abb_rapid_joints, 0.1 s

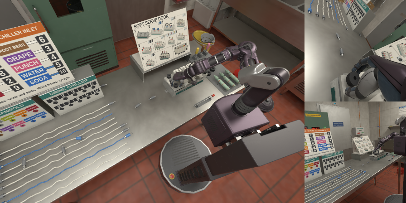R joints 102 23 -107 120 65 -47 50, 409 80 927, -1 -1 -100, 52 86 -1, 39, tips 12 14 104, 21 65 105, 6 66 106, -8 35 49, -18 34 44. Torso joints 613. Base. Camera -108 435 1703, 48 -18 -86, -29 -96 4
MoveAbsJ [101.6,23.4,-106.7,119.8,65.3,-47.1,49.9], vmax, fine, tool0;
g_MoveTo 38.8;
Set_thumb [12.3,14.0,104.5];
Set_index [20.5,65.4,105.5];
Set_middle [5.6,65.5,105.6];
Set_ring [-8.5,34.7,49.0];
Set_little [-18.5,34.5,44.5];
Set_torso [613.1];
Set_base [0.0,0.0,0.0];

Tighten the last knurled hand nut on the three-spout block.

MoveAbsJ [101.8,24.3,-107.6,112.2,90.9,-38.0,7.7], vmax, fine, tool0;
g_MoveTo 40.5;
Set_thumb [12.3,12.8,104.5];
Set_index [20.5,66.3,105.5];
Set_middle [5.5,66.3,105.6];
Set_ring [-8.5,33.7,54.2];
Set_little [-18.0,33.5,47.9];
